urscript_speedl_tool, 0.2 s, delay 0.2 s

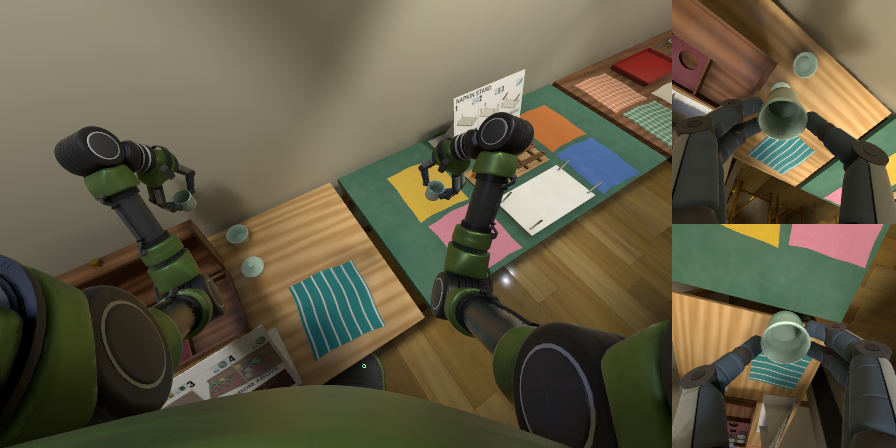R 275 592 454, 0 100 0, 76 0 -65, 38, tips 0 -28 145, 12 28 147, -12 27 146. L -404 576 409, 0 100 0, 48 0 87, 38, tips 0 28 145, 12 -28 146, -12 -27 146. Base. Head 3 60. Camera 963, 0 87 49, 100 0 0

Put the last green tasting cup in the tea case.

speedl(in_tool([-0.011, -0.002, -0.003, 0.00, 0.00, 0.00]), a=5) # right
rq_move(207) # right
set_thumb([0.000, 0.000, 0.000]) # right
set_index([0.000, 0.000, 0.000]) # right
set_middle([0.000, 0.000, 0.000]) # right
speedl(in_tool([0.004, -0.007, 0.001, -0.02, 0.03, 0.00]), a=5) # left
rq_move(208) # left
set_thumb([0.000, 0.000, 0.000]) # left
set_index([0.000, 0.000, 0.000]) # left
set_middle([0.000, 0.000, 0.000]) # left
set_base([-0.074, 0.155, 0.13])
set_head([0.00, 0.00])
